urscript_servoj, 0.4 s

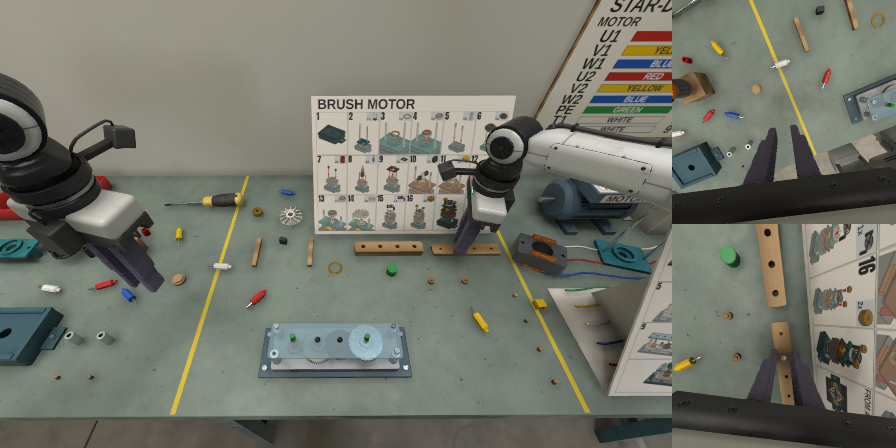R joints 82 41 -97 77 87 -77 -39, 542 -274 26, 0 0 -100, 97 -26 0, 22. L joints 122 64 -123 121 100 -80 38, 378 289 151, 0 0 -100, -25 -97 0, 22. Torso joints 382. Base. Head 0 48. Camera 149 0 530, 67 0 -74, 0 -100 0
servoj([1.4357, 0.7205, -1.6851, 1.3401, 1.5158, -1.3467, -0.6742]) # right
rq_move(211) # right
servoj([2.1317, 1.1149, -2.1466, 2.1204, 1.7452, -1.3990, 0.6640]) # left
rq_move(210) # left
set_torso([0.382])
set_base([0.000, 0.000, 0.0000])
set_head([-0.0004, 0.8387])

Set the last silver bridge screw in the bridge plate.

servoj([1.4354, 0.7201, -1.6848, 1.3391, 1.5159, -1.3468, -0.6747]) # right
rq_move(254) # right
